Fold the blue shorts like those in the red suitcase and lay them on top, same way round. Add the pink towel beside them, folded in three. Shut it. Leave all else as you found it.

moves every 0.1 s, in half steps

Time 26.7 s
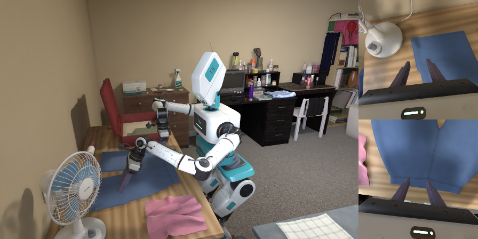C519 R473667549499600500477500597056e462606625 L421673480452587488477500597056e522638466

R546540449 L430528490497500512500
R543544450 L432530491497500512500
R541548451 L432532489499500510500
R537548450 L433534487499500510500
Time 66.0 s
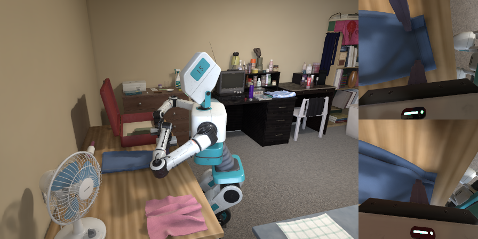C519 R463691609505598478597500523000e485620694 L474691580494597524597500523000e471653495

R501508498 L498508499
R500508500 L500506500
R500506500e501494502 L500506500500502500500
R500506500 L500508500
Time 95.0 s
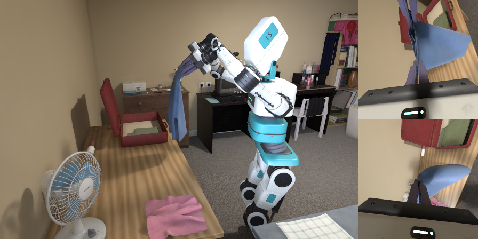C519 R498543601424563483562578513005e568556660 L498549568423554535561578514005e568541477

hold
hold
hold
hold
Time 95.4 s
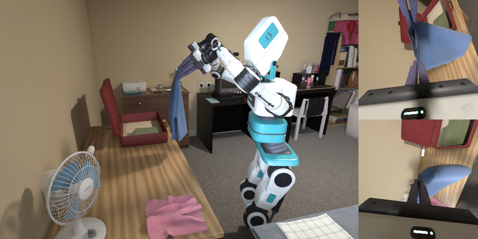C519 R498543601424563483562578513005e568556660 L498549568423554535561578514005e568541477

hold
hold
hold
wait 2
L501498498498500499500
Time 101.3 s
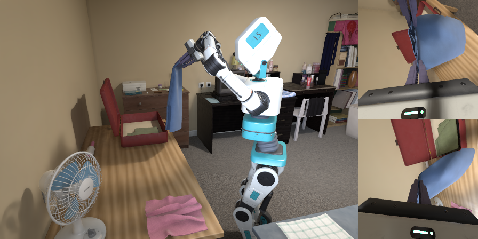C519 R505544648414550490550581469005e591569689 L495539617430559540550581469005e541529519

B517499424
L502498501499502502500 B517499422
R502498501 B518499422
B518499423
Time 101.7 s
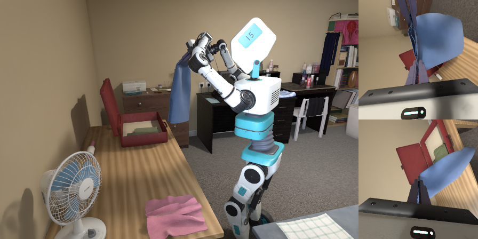C519 R520544681414550511541581458005e613569700 L502539653442559556540581457005e523529546

L500500500 B517498426
B516498429
B515499434
B513500440
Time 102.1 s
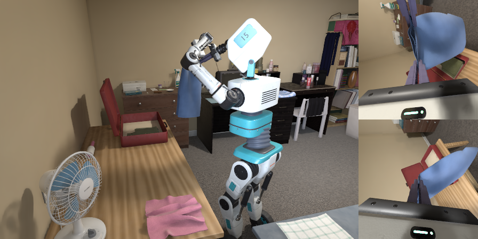C519 R539544707419550529532581450005e635569705 L516539683455559567530581449005e514529575

L499498498500500500500 B512500448
L499498496 B510500456
B508499465
R499498498 B506499474
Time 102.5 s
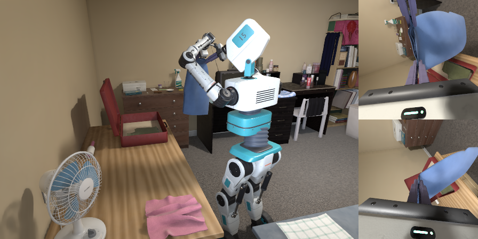C519 R553544719423550539525581446005e649569705 L527539699464559572524581446005e511529594

R499498498 L499498498 B504500484
R497500497 L497498497
B504500499
B512500500
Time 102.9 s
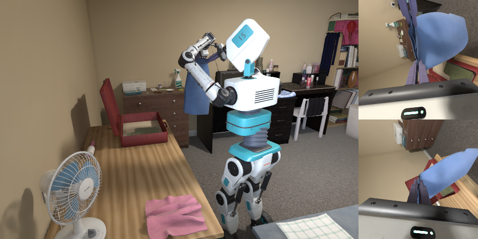C519 R554544721424550541524581446005e651569706 L528538701466559573523581446005e510529598

R501500504499500502500 B522500500
B531500500
B540500499
B547500499
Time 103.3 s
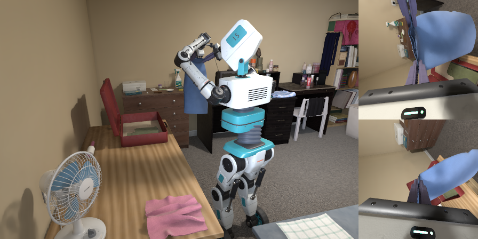C519 R547544735423550541523581446005e645570717 L521538715466559573523581445005e503529609

R499500502 B552500500
B557500500
B562500499
B565500499
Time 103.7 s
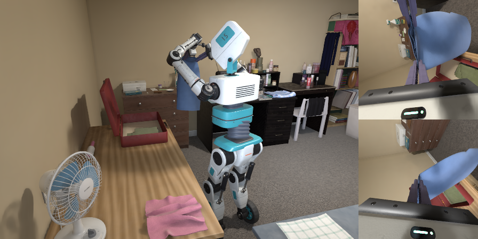C519 R533544757424550541523581446005e632569739 L507539738466559573523581445005e490529631

B566500500
B567500500
B567500499
L500500500 B566500499
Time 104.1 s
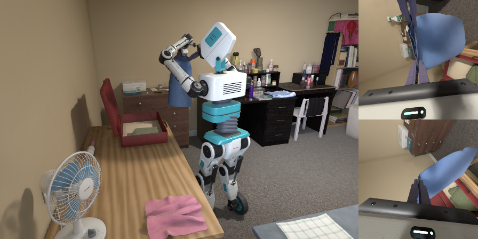C519 R518544784424550541523581446005e617569765 L492539764466559573523581445005e475529657

B562500500
B558500500
B553500499
B547500499
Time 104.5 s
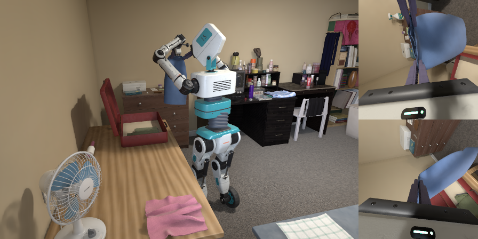C519 R506544806424550541523581446005e604569787 L479539786466559573523581445005e462529680

B540500500
B532500500
B524500500
B515500500
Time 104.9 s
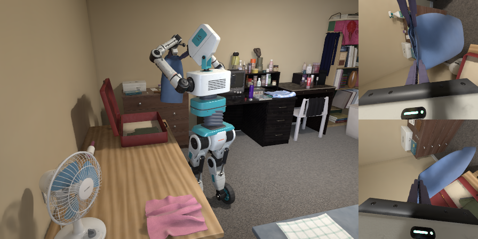C519 R499545817424550541523581446005e596569800 L473539798466559573523580445005e454529693

hold
B501500504
B501500512
B503500521
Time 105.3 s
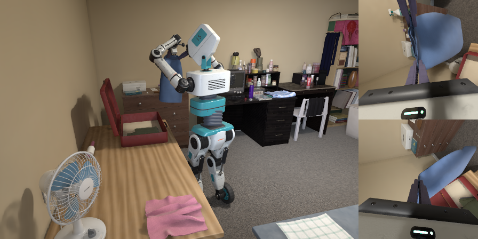C519 R496544816423550539524581446005e594569802 L470539796464559572524581446005e453529693

L496502501 B505500530
R498500499 B506500538
R499498498 L499498498 B507500546
R499498498 B508500553
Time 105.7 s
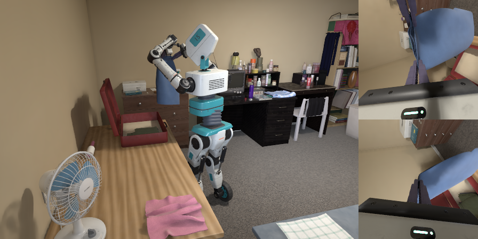C519 R478544809418550529531581450005e579569807 L455539786455559567530581449005e452529682

L499498498500498500500 B509501559
R498500499 B510501565
L499500498 B510501570
B510500574
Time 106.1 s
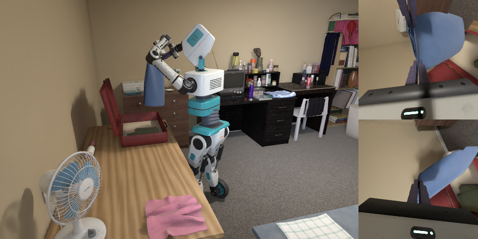C519 R451544792414550512541581457005e551569811 L433539765442559556541581457005e452529664

B511501576
B511501578
B511501580
B511501580
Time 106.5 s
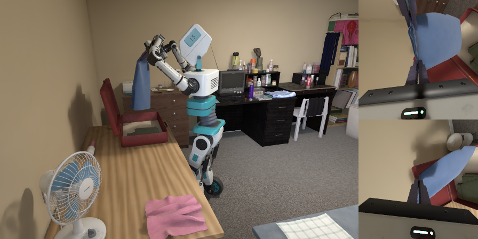C519 R424544766414550490550581468005e518569809 L414539735430559540550581468005e457529642

B512501578
B511500575
B510500572
B510501568
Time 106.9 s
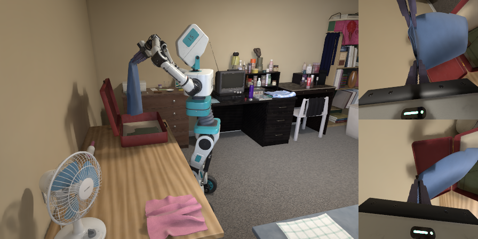C519 R406544737418550471556581481005e487569800 L404539704423559523556581480005e467529623

R502498499 B509501563
B508500557
B507500551
B506500543
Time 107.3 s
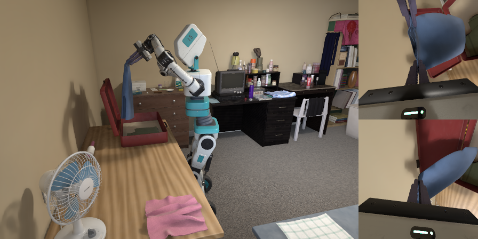C519 R398544712424550457558581490005e465569787 L401539680420559510558581490005e477529610

R501498502 B505500535
L499498502 B504500526
B503500518
R501500504 L501500504 B501500509
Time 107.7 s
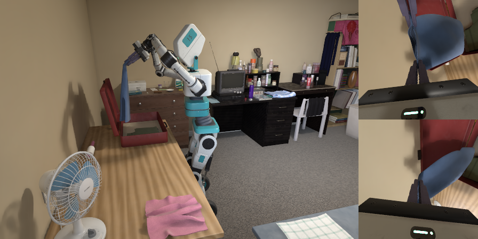C519 R395544702428550452559581495005e455569780 L400539669420559504559581494005e483529605

hold
hold
hold
hold
